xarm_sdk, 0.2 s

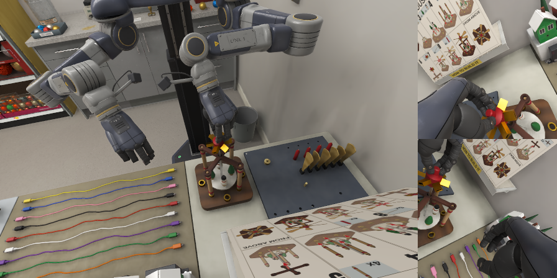R 512 -172 268, 0 0 -100, 86 51 0, 17, tips 15 31 124, 24 63 126, 6 63 125, -10 40 66, -21 39 60. L 502 44 271, 1 2 -100, -95 -33 -2, 6, tips 14 -36 123, 24 -57 125, 6 -56 125, -10 -43 56, -22 -42 51. Base. Camera 883 -16 708, -65 5 -76, 19 98 -9
right.set_servo_cartesian([512.3, -171.9, 267.7, 179.9, -0.1, 120.5])
right.set_gripper_position(148)
right.move_thumb(15.2, 31.1, 124.3)
right.move_index(23.8, 63.1, 125.5)
right.move_middle(5.7, 62.6, 124.9)
right.move_ring(-9.8, 40.3, 66.0)
right.move_little(-21.4, 38.8, 59.5)
left.set_servo_cartesian([502.3, 44.5, 270.6, -179.0, 0.7, -71.0])
left.set_gripper_position(49)
left.move_thumb(14.2, -36.0, 123.5)
left.move_index(24.2, -57.3, 125.3)
left.move_middle(5.7, -55.7, 124.9)
left.move_ring(-10.0, -43.2, 55.9)
left.move_little(-22.1, -41.9, 51.0)
base.move(0.0, 0.0, 0.0)

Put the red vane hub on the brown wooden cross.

right.set_servo_cartesian([512.7, -171.7, 267.7, 180.0, -0.2, 120.5])
right.set_gripper_position(146)
right.move_thumb(15.3, 30.9, 124.3)
right.move_middle(5.7, 62.5, 124.9)
right.move_ring(-9.9, 40.3, 66.1)
right.move_little(-21.0, 39.2, 59.5)
left.set_servo_cartesian([500.9, 44.5, 269.0, -177.9, 0.7, -71.0])
left.set_gripper_position(0)
left.move_thumb(16.8, -53.2, 117.0)
left.move_index(21.7, -45.7, 120.6)
left.move_middle(5.5, -48.8, 122.0)
left.move_ring(-10.1, -43.3, 55.7)
left.move_little(-21.3, -41.1, 50.9)
base.move(-0.1, -0.1, 0.0)
